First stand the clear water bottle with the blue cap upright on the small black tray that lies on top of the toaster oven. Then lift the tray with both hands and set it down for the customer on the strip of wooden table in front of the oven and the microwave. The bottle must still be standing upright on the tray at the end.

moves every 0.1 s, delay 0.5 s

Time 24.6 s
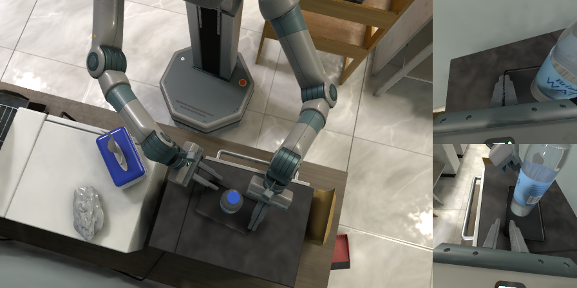C576 R501787286565571471458500409024e412752377 L527787250471571436409500541002e585775360

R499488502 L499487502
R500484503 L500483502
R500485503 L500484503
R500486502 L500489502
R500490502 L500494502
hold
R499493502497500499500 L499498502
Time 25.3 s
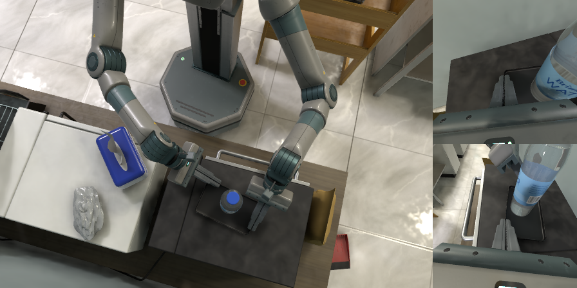C576 R501787285565571471458501409002e411751377 L527787250471571436409500541002e585775360

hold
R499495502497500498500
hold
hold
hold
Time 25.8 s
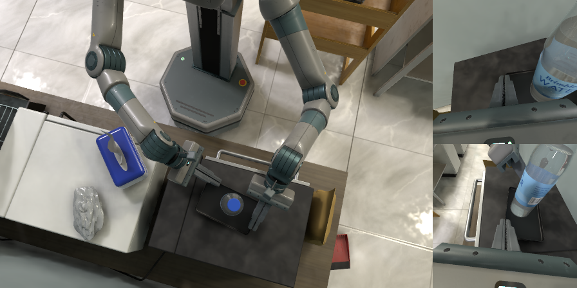C576 R501783286564572472459501409002e412749376 L527782250471571436409500541003e586773359

hold
hold
R499497503 L499498502500500500524
R499500503
R499503503
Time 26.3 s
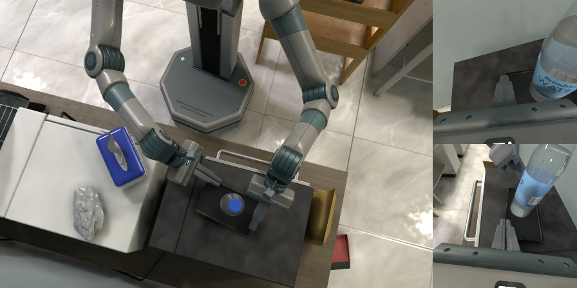C576 R501782286564571471459500409002e411749376 L527782250471571436409500541000e586773359

R499506502
R499509502
R499509502 L500500502
R499510502501500501518 L500502502
R499507502 L500504502
L500505501
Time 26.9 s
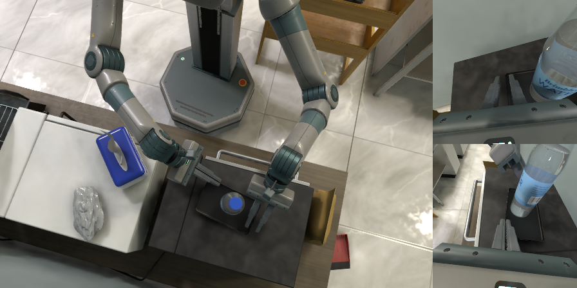C576 R501783286565570470459500409002e411750377 L527782250471571436409499541024e586773358

R500499502 L500504501
R499496502 L499503501
L499501502
L499500502
hold
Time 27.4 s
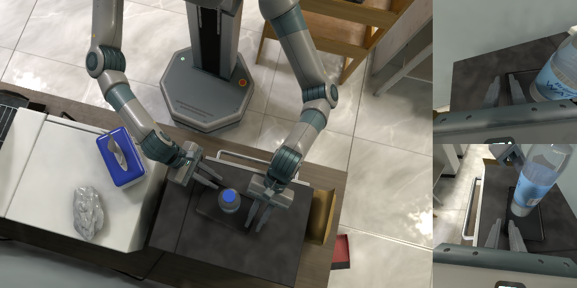C576 R501787286565570470459500409020e411752377 L527783250471571436409499541024e586774359

hold
hold
hold
hold
hold
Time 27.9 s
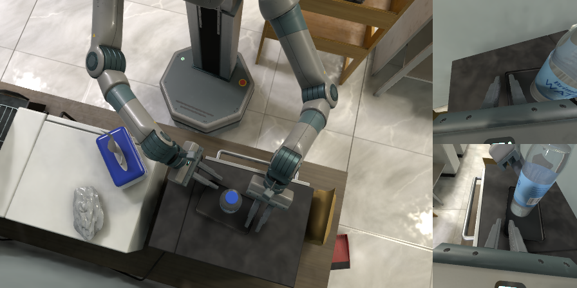C576 R501787286564571471459500409020e411751377 L527785250471571436409500541024e586774359

hold
L500499501
hold
hold
hold
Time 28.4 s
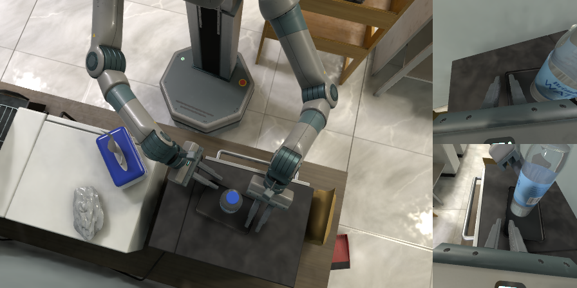C576 R501787286564571471459500409020e411751377 L527785250471571436409499541024e586774359

L499498502
hold
hold
hold
hold
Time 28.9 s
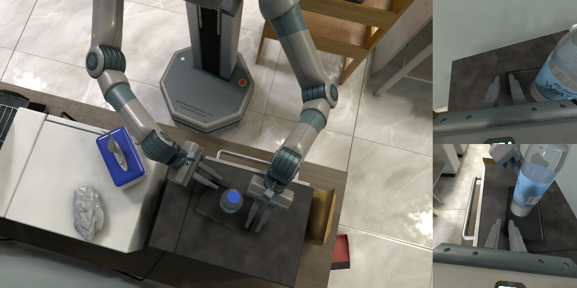C576 R501787286564571471459500409020e411751377 L527785250471571436409499541024e586774359

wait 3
R499500502 L499501501
R499501502 L498504500499501500500
R499503502 L498507500
R499503502 L498508500
R499502502 L499506501
hold
R499502502500501500500
hold
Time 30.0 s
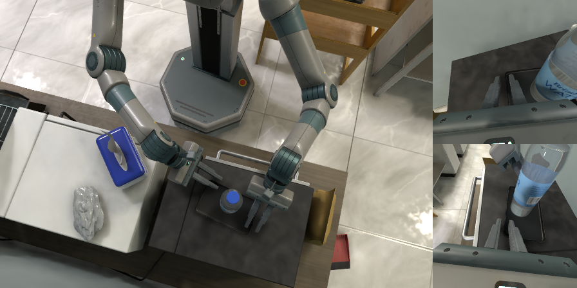C576 R501787286564571471459500409020e411751377 L527785250470571436409499541024e586775360

L500502502501500499500
hold
hold
hold
R499500502 L500501501
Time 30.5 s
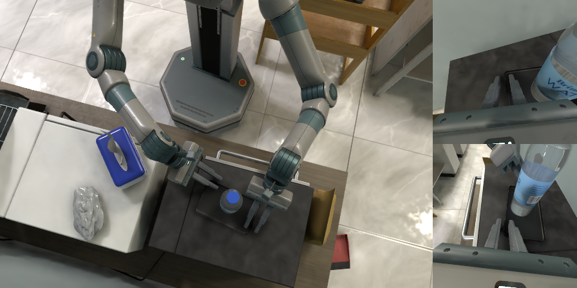C576 R501787286565570470459500409020e411752377 L526787250470570435409500542024e585775360

R499499502 L500500501
hold
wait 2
R499499502500500500480 L500500501500500500476
hold
L500500501
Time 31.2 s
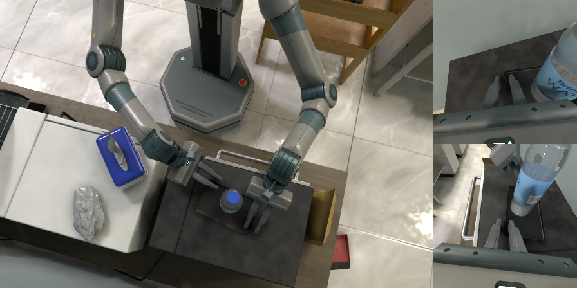C576 R501787286564570470458500409020e411752377 L527787250470570436409500542024e585775360

L499500502
R500498502 L499499502
R500496502 L499496502
R500492502 L499493502
R500488502 L499488502
R500484502 L499485502
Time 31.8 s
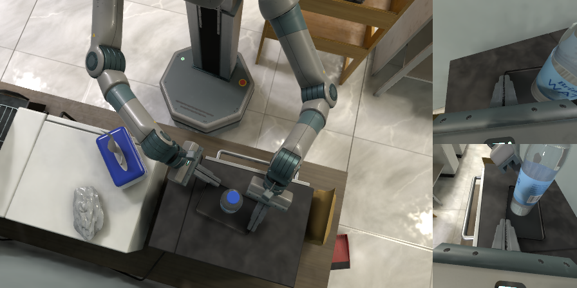C576 R500787286564570470458500409002e411752377 L527787249470571436409500542002e585775360

R500484502 L499484503
R499488503 L499487503
R499492502
hold
hold
hold
